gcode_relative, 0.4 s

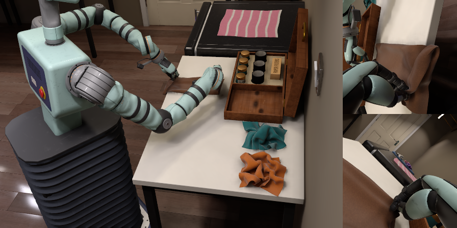R 653 -113 26, 32 28 -91, 70 57 42, 0, tips 12 47 99, 18 36 101, 3 47 106. L 513 40 25, 31 29 -91, -40 90 15, 0, tips 11 -38 103, 19 -46 106, 4 -44 105. Base. Camera -298 -1332 1087, 39 68 -62, 82 -56 -10

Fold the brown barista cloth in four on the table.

T1 G91 G1 X0.8 Y0.2 Z-0.5
T1 M100 (thumb) -0.8 -4.0 3.2
T1 M100 (index) 0.4 2.5 2.2
T1 M100 (middle) 0.2 1.2 1.2
T2 G91 G1 X1.7 Y2.5 Z-1.7
T2 M100 (thumb) -0.3 4.1 3.1
T2 M100 (index) 0.5 -3.4 1.8
T2 M100 (middle) -0.1 -2.1 0.9
